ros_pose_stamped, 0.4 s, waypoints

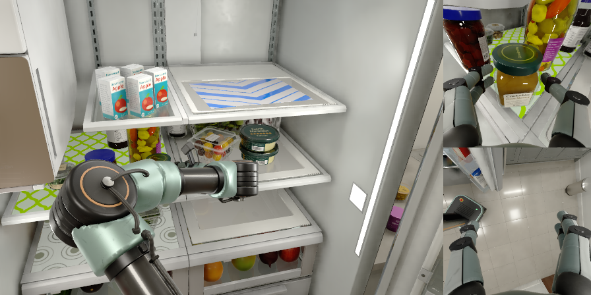R 310 -499 1375, 40 5 -92, 58 -78 21, 126, tips 0 -75 146, 12 74 147, -12 74 147. L 418 639 1243, 4 95 -31, 100 -4 0, 79, tips 0 48 145, 12 -47 146, -12 -47 147. Camera -136 171 1696, 78 42 -46, 49 -87 4
right_pose: {position: {x: 0.3097, y: -0.4989, z: 1.3752}, orientation: {x: 0.923, y: 0.326, z: 0.199, w: 0.045}}
right_gripper: {position: 0.1261}
right_thumb: {thumb_x: 0.0000, thumb_y: -0.0749, thumb_z: 0.1456}
right_index: {index_x: 0.0115, index_y: 0.0736, index_z: 0.1467}
right_middle: {middle_x: -0.0115, middle_y: 0.0736, middle_z: 0.1467}
left_pose: {position: {x: 0.4177, y: 0.6387, z: 1.2427}, orientation: {x: -0.583, y: -0.560, z: -0.424, w: 0.408}}
left_gripper: {position: 0.0787}
left_thumb: {thumb_x: 0.0000, thumb_y: 0.0484, thumb_z: 0.1455}
left_index: {index_x: 0.0115, index_y: -0.0473, index_z: 0.1464}
left_middle: {middle_x: -0.0115, middle_y: -0.0474, middle_z: 0.1465}

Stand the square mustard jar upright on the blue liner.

right_pose: {position: {x: 0.3097, y: -0.4991, z: 1.3752}, orientation: {x: 0.923, y: 0.325, z: 0.199, w: 0.045}}
left_pose: {position: {x: 0.4165, y: 0.6386, z: 1.2431}, orientation: {x: -0.583, y: -0.560, z: -0.424, w: 0.408}}
left_gripper: {position: 0.0728}
left_thumb: {thumb_x: 0.0000, thumb_y: 0.0434, thumb_z: 0.1455}
left_index: {index_x: 0.0115, index_y: -0.0423, index_z: 0.1464}
left_middle: {middle_x: -0.0115, middle_y: -0.0424, middle_z: 0.1465}
